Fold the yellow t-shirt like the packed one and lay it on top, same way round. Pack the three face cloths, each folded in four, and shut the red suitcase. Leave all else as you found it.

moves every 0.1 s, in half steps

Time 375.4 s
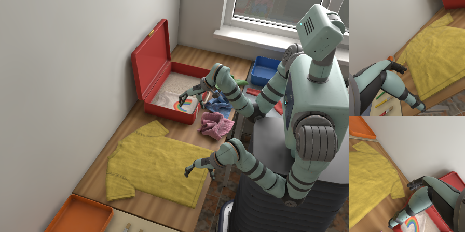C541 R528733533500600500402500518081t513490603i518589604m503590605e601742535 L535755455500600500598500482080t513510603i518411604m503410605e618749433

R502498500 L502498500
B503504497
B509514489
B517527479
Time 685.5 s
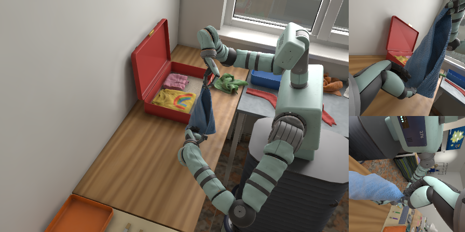C541 R539704531455582464571508430000t514538603i518545605m505541603e574712603 L539753512568538563568500426025t513479604i518441606m503442606e568746409

hold
hold
L506498500
L510500499
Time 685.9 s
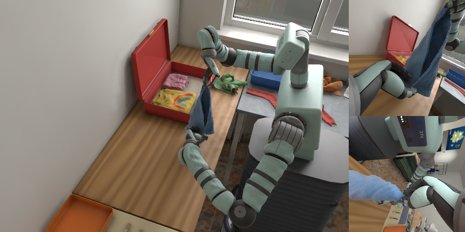C541 R539704531455582464571508430000t514538603i518545605m505541603e574712603 L539753512568538563568500426025t513479604i518441606m503442606e568746409

L514500498
L516500497
L518500497
L518498499
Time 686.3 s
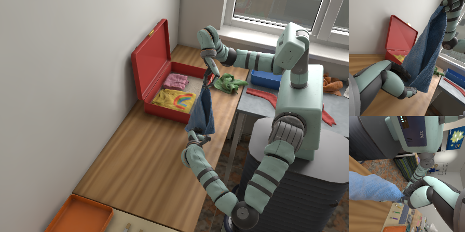C541 R539704531455582464571508430000t514538603i518545605m505541603e574712603 L542753511568538563568500426025t513479604i518441606m503442606e570746407

L518498499
L519498501
L515498502
L511498501
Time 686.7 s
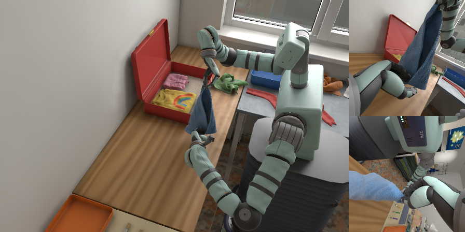C541 R539704531455582464571508430000t514538603i518545605m505541603e574712603 L545754511568538563568500426025t513479604i518441606m503442606e572746406

hold
hold
hold
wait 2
L507498502
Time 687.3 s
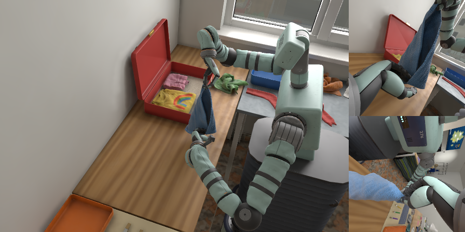C541 R539704531455582464571508430000t514538603i518545605m505541603e574712603 L546754511568538563568500426025t513479604i518441606m503442606e572746406

L509496502
L511496501
L515496502
L515496502
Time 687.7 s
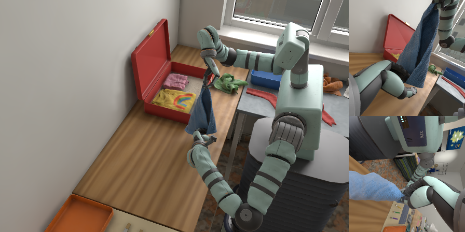C541 R539704531455582464571508430000t514538603i518545605m505541603e574712603 L548754511568538563568500426025t513479604i518441606m503442606e573745405

L515494502
L513496502
L509496502
hold
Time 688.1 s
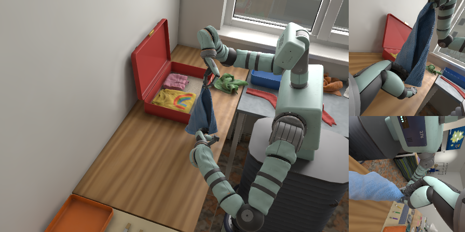C541 R539704531455582464571508430000t514538603i518545605m505541603e574712603 L550753512568538563568500426025t513479604i518441606m503442606e574745405

L504496501
hold
hold
L501496502t500498501i500503500m500503500
L501494502t500495499i500504499m500502499
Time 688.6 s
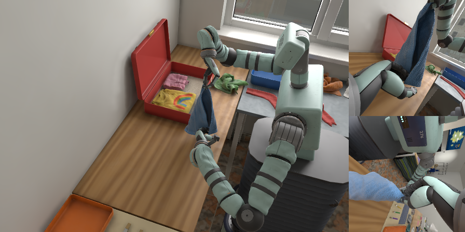C541 R539704531455582464571508430000t514538603i518545605m505541603e574712603 L550753512568538563568500426023t513479605i518443606m503443606e574745405

L501492504t500498500i500503500m500503500
L501492504t500495500i500506500m500505500
Li500504500
L501496502i500506500m500505500
